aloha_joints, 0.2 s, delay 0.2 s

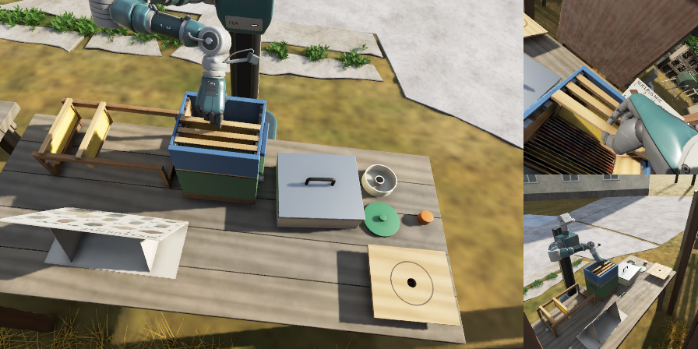R joints 108 30 -96 107 69 -80 80, 555 -1 312, 0 0 -100, 100 0 0, 6, tips 16 32 124, 16 60 125, 7 45 63, -10 43 56, -22 42 51. Torso joints 621. Base. Camera 1139 140 1052, -50 0 -87, -9 99 5
[1.879, 0.531, -1.674, 1.872, 1.201, -1.403, 1.389, 0.06, 0.016, 0.032, 0.124, 0.016, 0.060, 0.125, 0.007, 0.045, 0.063, -0.010, 0.043, 0.056, -0.022, 0.042, 0.051, 0.621, 0.000, 0.000, 0.000]

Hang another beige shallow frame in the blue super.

[1.870, 0.535, -1.677, 1.875, 1.193, -1.393, 1.383, 0.00, 0.017, 0.042, 0.121, 0.017, 0.050, 0.122, 0.007, 0.045, 0.063, -0.011, 0.043, 0.055, -0.021, 0.041, 0.051, 0.621, 0.000, 0.000, 0.000]
